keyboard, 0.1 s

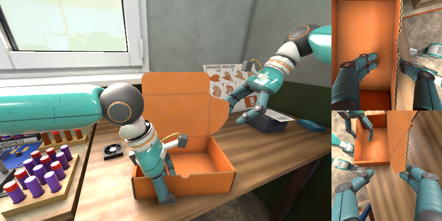R 204 162 346, -57 82 -4, -6 1 100, 58, tips 0 -38 145, 12 37 147, -12 37 147. L 9 296 216, 35 93 6, 8 3 -100, 42, tips 0 30 145, 12 -29 147, -12 -28 146. Base. Head 9 24. Camera 319, 0 40 92, 100 0 0

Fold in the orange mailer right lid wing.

R> d1 s15 L> z9
